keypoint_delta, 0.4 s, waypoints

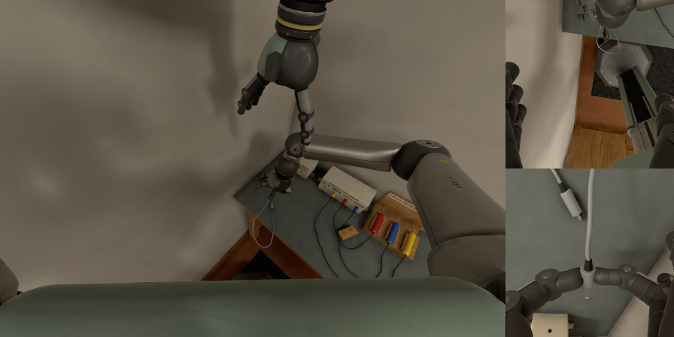R 99 664 386, -7 98 17, -91 -13 39, 7, tips 0 -14 127, 23 78 145, 0 10 129, -23 78 145. L 47 217 293, -8 99 6, 76 10 -64, 126, tips 0 76 145, 23 -74 147, 0 -74 147, -23 -74 147. Base. Camera 752, 0 80 60, 100 0 0

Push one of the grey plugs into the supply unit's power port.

R563530571520499492536504495t500517488i500500500m500475482r500500500 L500500500 B500500500
